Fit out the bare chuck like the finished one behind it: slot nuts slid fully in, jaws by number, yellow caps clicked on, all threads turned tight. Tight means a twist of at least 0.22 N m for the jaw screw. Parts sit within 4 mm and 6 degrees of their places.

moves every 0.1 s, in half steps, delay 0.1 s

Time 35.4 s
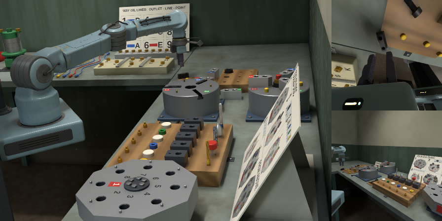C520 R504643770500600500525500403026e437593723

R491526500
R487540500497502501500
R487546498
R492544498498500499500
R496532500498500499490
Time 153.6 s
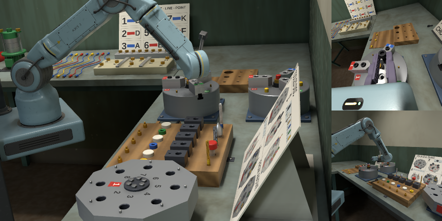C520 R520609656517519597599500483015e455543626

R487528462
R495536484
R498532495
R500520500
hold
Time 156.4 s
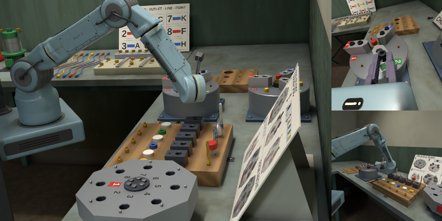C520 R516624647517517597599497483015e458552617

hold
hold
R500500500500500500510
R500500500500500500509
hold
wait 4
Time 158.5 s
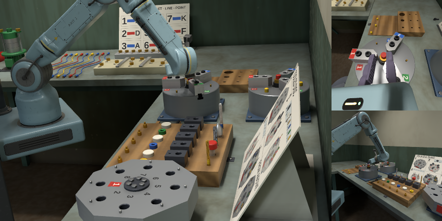C520 R510616663515543589598481493024e449534635

R475518608436476479500
R478528603439474483500
R477536600440470486500e463492600
R479544597441468488500e473508598
R478554594439466492500e484524599
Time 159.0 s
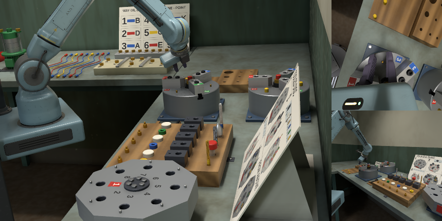C520 R503624695508586550589471536024e437527672

R479566590441466497500e489546611
R481574587445466499500
R480572584454470502500
R482560576470480503500
R487542554484490501500
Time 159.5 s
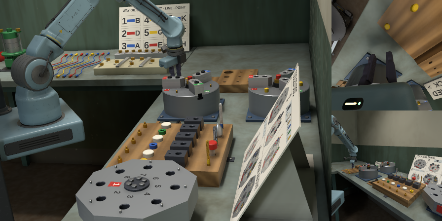C520 R498640717501600508573494568024e434540697

R489524539
R495510520
hold
hold
R500500500
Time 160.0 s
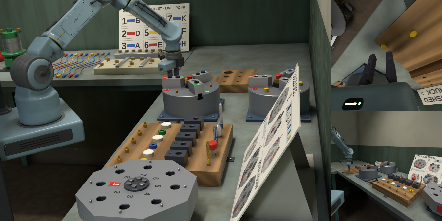C520 R496647726500600501570499572024e433547706

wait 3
R500508500499500502500
R502518501
R502534501
R502540501497502501500
R502536501
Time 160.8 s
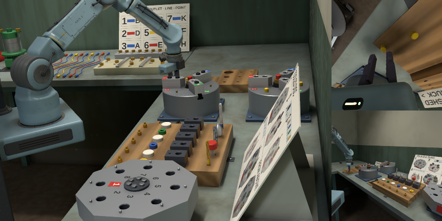C520 R496651726500600500570500572024e434549707

R500524500500500500492
R498512499
R498504499
R498500499
hold
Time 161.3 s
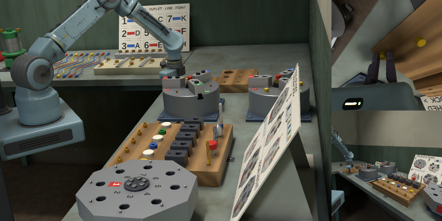C520 R496656726499600499570501571016e436553708

hold
R500500500500500500484
hold
hold
hold
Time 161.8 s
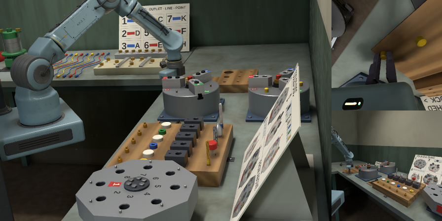C520 R496656726499600499570501571013e436553708

hold
hold
hold
hold
R500486500
R500470496500498500500
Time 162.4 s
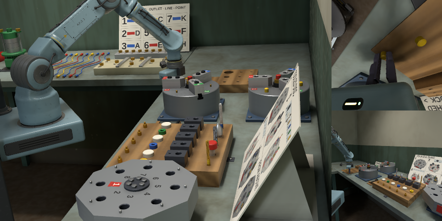C520 R496655726499600499570501571013e435552708

R504448479500492500500
R509432460500484500500
R516426432500474500500
R520430411500466500500
R523432400500462500500
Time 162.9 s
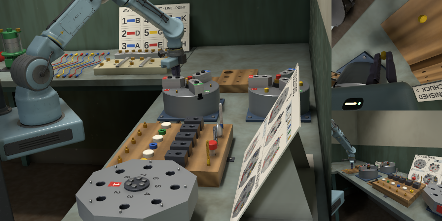C520 R498640715500600500559501581013e434542700

R522436397500460500500
R521444405499464502500
R518452415499468502500
R513478435500478500500
R509506455500490500500
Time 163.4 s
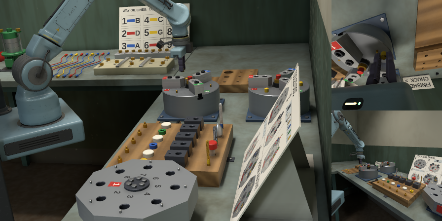C520 R504625689499600500529500596013e436530680

R506522474498496499500
R503526490
R501516498
R500506500
hold
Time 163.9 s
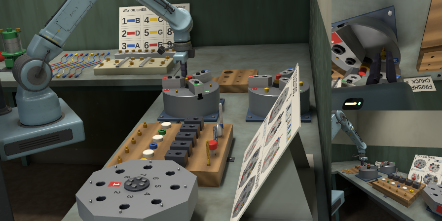C520 R505629684499600499526501597013e438531677

hold
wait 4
R500502500
R500506500502500501500
R498508499
R498508499
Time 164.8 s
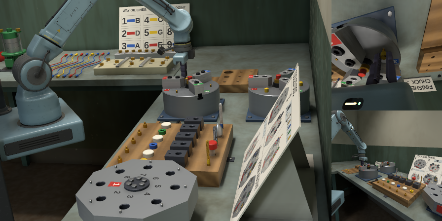C520 R505630684499600500526500597013e439531677

R499508502499498502500
R500510500
R500510500500500500500
R500510500
R500514500
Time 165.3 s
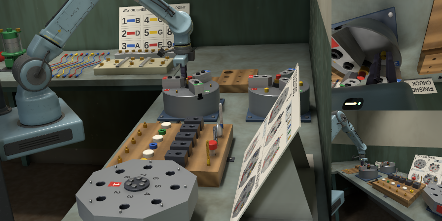C520 R504632684499600500525501597013e440532677

R500518500
R500520500
R500522500
R500500500
hold
hold
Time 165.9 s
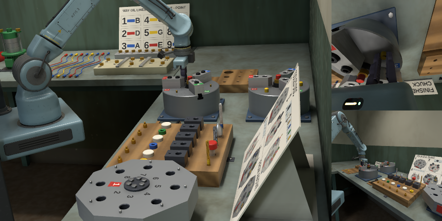C520 R504634684498600500525501597013e440532678

hold
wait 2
R502500501500500500510
R502500501500500500509
hold
hold
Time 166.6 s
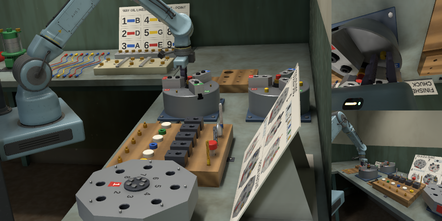C520 R504634684498600499525501597022e440533678

hold
hold
R499488502
R500474504
R500466513
R502468528500500500503
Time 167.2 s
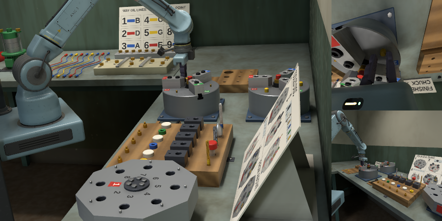C520 R504630685498600500525501597022e439531677

R501484552
R500506572
R500528589
R499540600
R497546608501500498500
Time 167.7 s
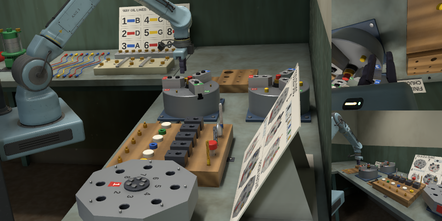C520 R505631704498600499525501597025e438534685

R497544604
R496544606
R499544605
R498536593503500499500
R498528580
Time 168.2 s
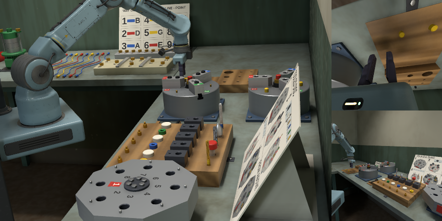C520 R504643732499600499525501597025e440550701

R498518557
R501512534
R500504513
hold
hold
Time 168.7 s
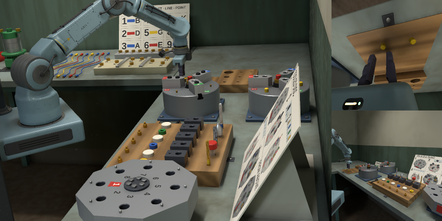C520 R504646743500600501525500597025e440558708

hold
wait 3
R503510499
R503522499498500499500
R503534499
R503542499
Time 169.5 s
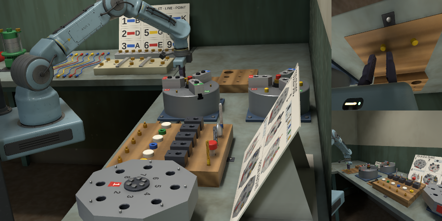C520 R504650743500600500525500597025e441560708

R503538499
R500526500500500500491
R498510499
R499504497
hold
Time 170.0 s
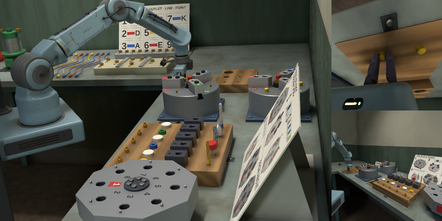C520 R505657743500600500525500597016e442564709

hold
R500500500500500500484
hold
hold
hold
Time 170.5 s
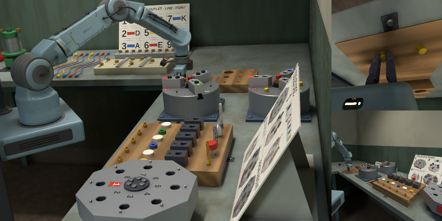C520 R505657743500600500525500597013e442564709

hold
hold
R501486498
R500468496
R504442482
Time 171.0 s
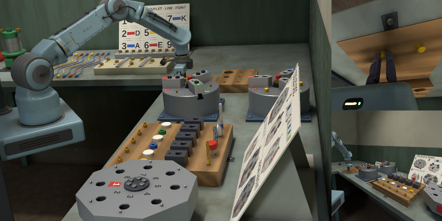C520 R505653742500600500525500597013e442562708

R510420467500502500500
R517406448500506500500
R520406434499508502500
R525410419499510502500
R525422410500512500500
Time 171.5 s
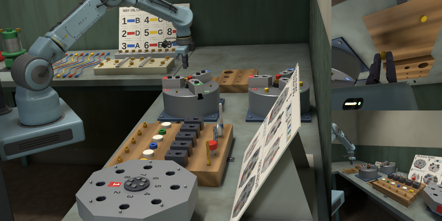C520 R509630727500600500531500595013e440546698

R530434399500512500500
R532448391500510500500
R536468388499510502500
R536482384497512501500
R537496382498512499500
